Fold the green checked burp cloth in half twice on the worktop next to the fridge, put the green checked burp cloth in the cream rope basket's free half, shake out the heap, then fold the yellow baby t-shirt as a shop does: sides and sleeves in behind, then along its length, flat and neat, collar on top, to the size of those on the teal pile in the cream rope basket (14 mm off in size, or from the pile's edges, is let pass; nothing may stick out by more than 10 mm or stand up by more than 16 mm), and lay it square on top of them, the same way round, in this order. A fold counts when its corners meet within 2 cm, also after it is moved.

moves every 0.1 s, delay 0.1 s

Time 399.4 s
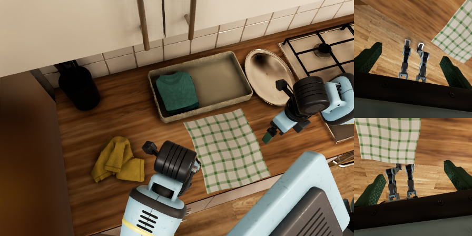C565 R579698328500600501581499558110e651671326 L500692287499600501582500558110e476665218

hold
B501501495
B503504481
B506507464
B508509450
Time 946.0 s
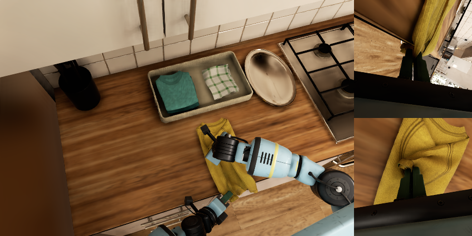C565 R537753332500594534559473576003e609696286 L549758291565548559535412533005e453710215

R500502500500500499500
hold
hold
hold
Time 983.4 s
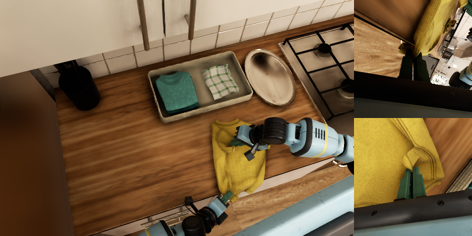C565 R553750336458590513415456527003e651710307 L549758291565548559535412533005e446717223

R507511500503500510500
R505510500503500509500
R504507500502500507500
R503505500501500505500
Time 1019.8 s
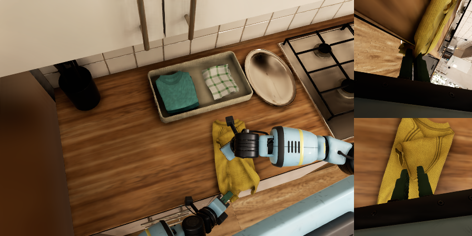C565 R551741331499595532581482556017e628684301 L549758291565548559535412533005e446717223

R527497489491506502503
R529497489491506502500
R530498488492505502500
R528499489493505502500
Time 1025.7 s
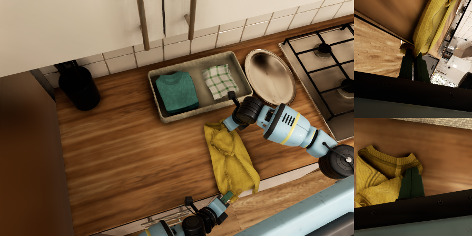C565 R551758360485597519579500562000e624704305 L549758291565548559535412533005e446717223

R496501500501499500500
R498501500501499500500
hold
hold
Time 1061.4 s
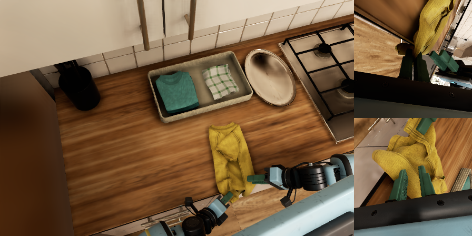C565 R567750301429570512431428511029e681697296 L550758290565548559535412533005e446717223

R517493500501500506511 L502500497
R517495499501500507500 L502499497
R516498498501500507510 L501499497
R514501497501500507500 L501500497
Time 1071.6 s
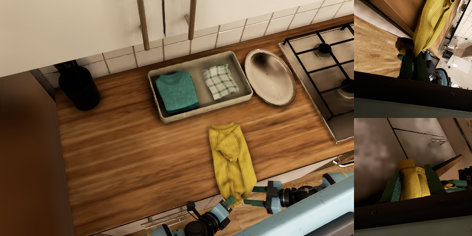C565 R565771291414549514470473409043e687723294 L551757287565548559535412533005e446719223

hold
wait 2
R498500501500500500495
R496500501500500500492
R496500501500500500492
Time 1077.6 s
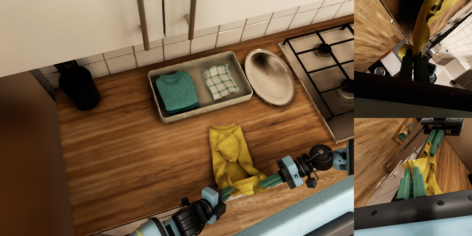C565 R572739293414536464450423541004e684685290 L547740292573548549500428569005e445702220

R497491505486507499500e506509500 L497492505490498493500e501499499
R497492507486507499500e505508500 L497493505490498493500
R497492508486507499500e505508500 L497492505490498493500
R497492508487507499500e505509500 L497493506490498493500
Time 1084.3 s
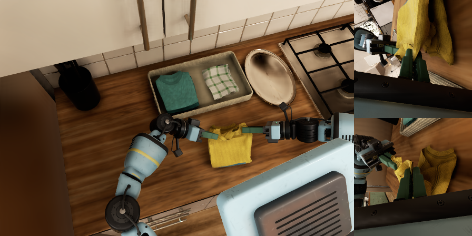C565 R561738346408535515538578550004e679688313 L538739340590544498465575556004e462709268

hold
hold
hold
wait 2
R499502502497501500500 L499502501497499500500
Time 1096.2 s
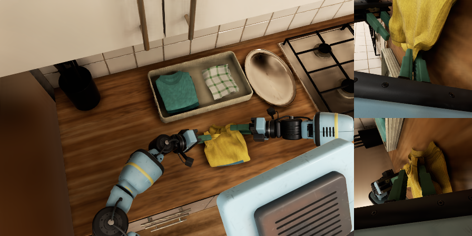C565 R553750351411542516542591497024e667691319 L533752344583546532455589489004e454707259

R498499505500495500500
R498499507500494500500
R498499509500493500500e481488500
R497499509500493500500
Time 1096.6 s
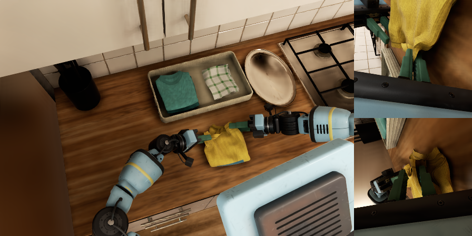C565 R552749352410542510542591500024e658682319 L533752344583546532456589489004e454707259

R498499508500494500500
R498499508501494500500e489500502
R498500508500493500500e490505504
R498500508500493500500e490506504
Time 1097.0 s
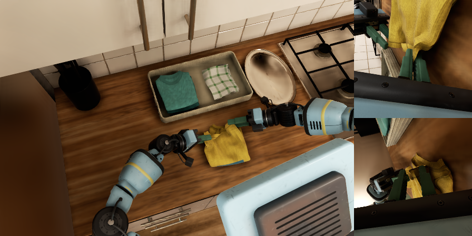C565 R551749356409542500542591505024e652681320 L533752344583546532456589489004e454707259

R498500508500494499500e491505503
R498500508500494499500e490507504
R498499508500493500500 L500499500
R499500507500493500500
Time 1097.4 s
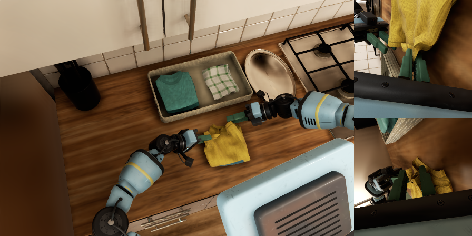C565 R550749360410543490542590509024e647683322 L533752344583546532456589489004e454707259

R500499506500493499500
R500498505500495499500e494507503
R501498504500496500500e499507502
R502496503e502504501
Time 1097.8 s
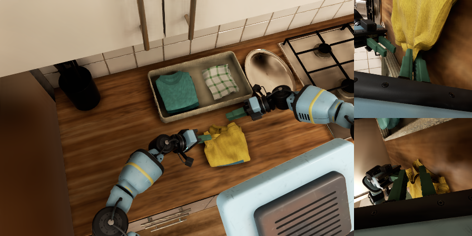C565 R550748363412544482542590513024e643686323 L533752344583546532456589489004e454707259

R501493503e504501500
R502492503e505499499
R502493503e504499499
R502494502e505501500
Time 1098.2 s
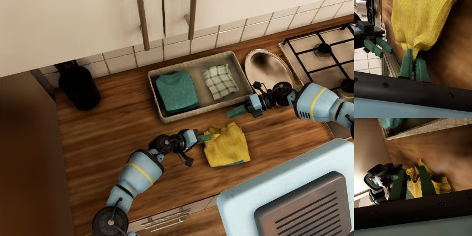C565 R550746364412543480541590514024e644687323 L533752344583546532456589489004e454707259

R501496501e504501500
Re504502500
hold
hold
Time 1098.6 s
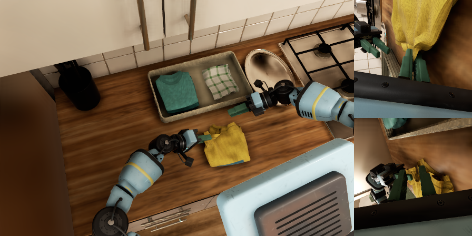C565 R551744365412543480541590514024e646688323 L533752344583546532456589489004e454707259

hold
hold
R503500495501501499497
R505500490502501497494
R507500486503502496500
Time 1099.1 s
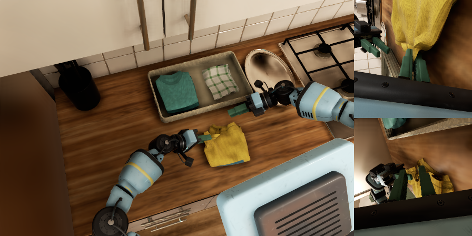C565 R551744364412544481542590514021e647687323 L533752344583546532456589489004e454707259

R507502484503503495496
R508502484504503495500
R507502484504502495496
R507502485503502495500
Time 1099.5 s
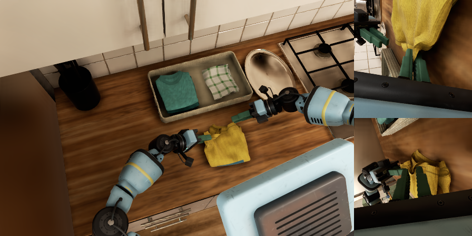C565 R554745358415550486548586517014e652680319 L533752344583546531456589489004e454707259

R506502486503503494500
R505502488504503494500
R505503489504502495496
R505503490503502495500
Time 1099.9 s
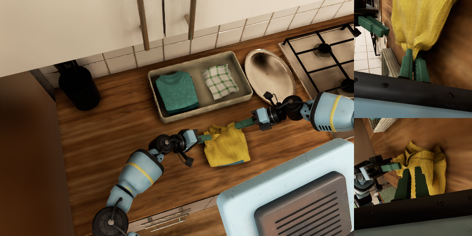C565 R557746351419558493556580520009e654673316 L533752344583546532456589489004e454707259

R504504491503503495500
R503505492503502496500
R502507493
R501509494e504505502
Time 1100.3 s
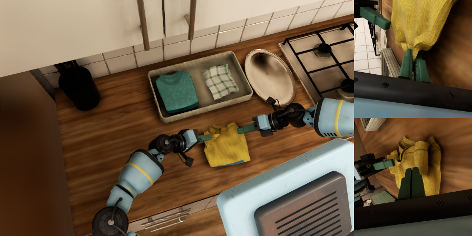C565 R559748347423564499562575522000e656670313 L533752344583546532456589489004e454707259

R501512495500500499500e504508504
R501511497e502507504
R500507498
R500504499
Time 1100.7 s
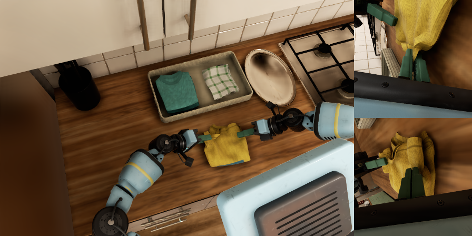C565 R560752345424565499563575522000e657672315 L533752344583546532455589489004e454707259

hold
hold
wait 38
R501500500 L501500500499501500500
R502500500 L502500501499502500500
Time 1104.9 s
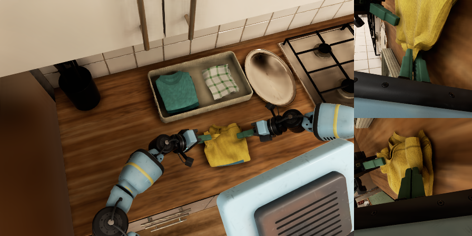C565 R560753345424565499563575522000e657673315 L533752344583546532456589489004e454707259

R503500500 L503500501500503500500
R504500500 L504500501500504500500
R504500500 L504501502500504500500
R504500500 L505501501500504500500
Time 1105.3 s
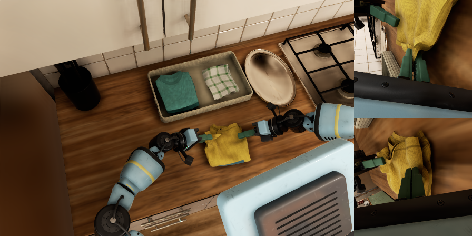C565 R561753345424565499563575522000e658673315 L534752344585546528455589490004e455708261

R504500500 L505500501500504500500
R504500500500500501500 L505500502500505500500
R505500501 L504500502500505500500
R505500501 L504500501500504500500
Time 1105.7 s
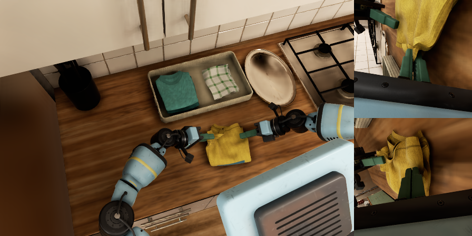C565 R563753345423564499563575522000e660673314 L536752345586546522454589494004e458709264

R504500500 L504500501500503500500
R503500500 L503501501500503500500
R502500500e504503500 L502500501500503500500
R502500500 L502500501
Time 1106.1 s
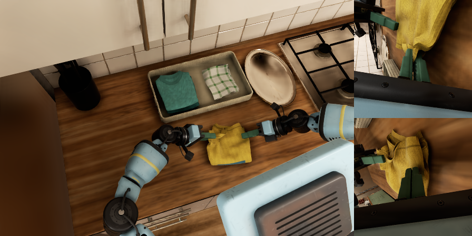C565 R564753345423564499562575522000e662674314 L538752345587546517454589497004e460710266

hold
hold
hold
hold
R500501500
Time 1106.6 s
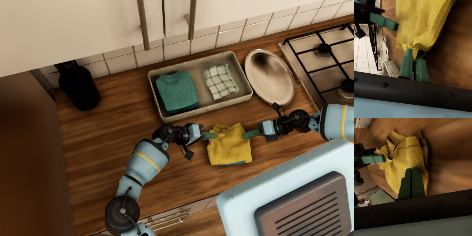C565 R565753345423564499562575522000e663674314 L538752345588546516454589497004e461710267

R500502500
hold
R500501500
R500501500
R500502500
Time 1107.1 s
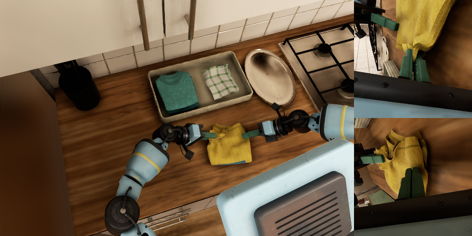C565 R565753345423564499562575522000e663675314 L538752345588546516454589497004e461710267

hold
hold
R500501500
hold
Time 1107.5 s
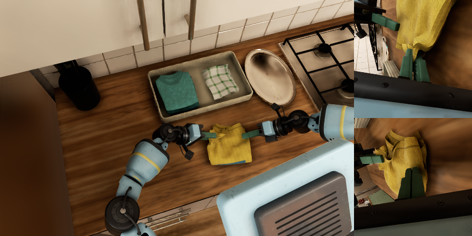C565 R565754345423564499562575522000e663675314 L538752345588546516454589497004e461710267

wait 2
R500501500
L500499500500501500510
L501498500500501499506
R500501500 L502497500499501499510
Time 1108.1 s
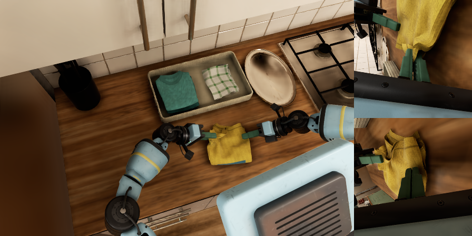C565 R565754345423564499562575522000e663675314 L538752345588546515454589497004e461710267

L502497500
R500501500 L502497501500500500508
L502497501
L502497500
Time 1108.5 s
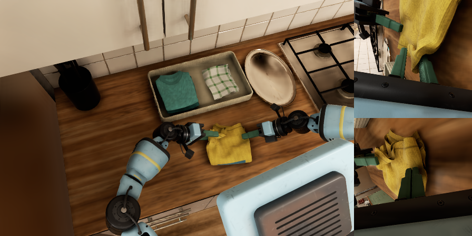C565 R565755345423564499562575522000e663676315 L539751345588545514455589497024e461710268

R500501501
L501500500
R500501500 L503500500
L506500500
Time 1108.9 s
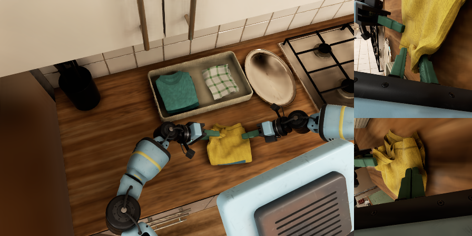C565 R565755345423564499562575522000e663676315 L539750345588545514455589497024e461709268

L507500501
R500501500 L505500503
L503500505
L501500507
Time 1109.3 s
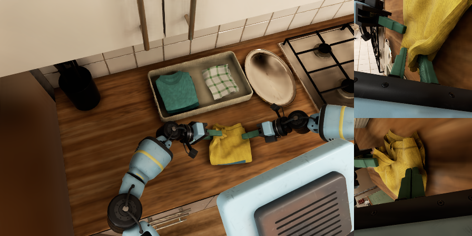C565 R565755345423564499562575522000e663676315 L542750346588545514455589498024e463709269

L500499509
R500501500 L499499510
L499499510
L499499510
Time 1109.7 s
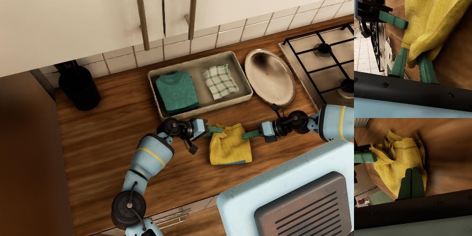C565 R565755345423564499562575522000e663676315 L542750350588545514455589497024e465710271

L499499510500502501500
L499499509500503501500
L500499509500503500500
L500500508500503500500
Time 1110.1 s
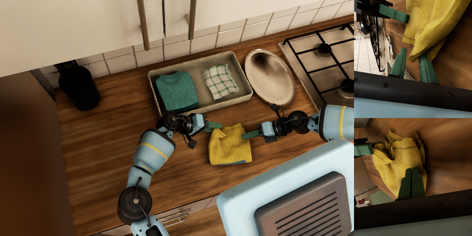C565 R565755345423564499562575522000e663676315 L542749354588546512454589499024e470711275

L500500508500503501500
L499499507500503501500
L499498505
L499497503500501500500
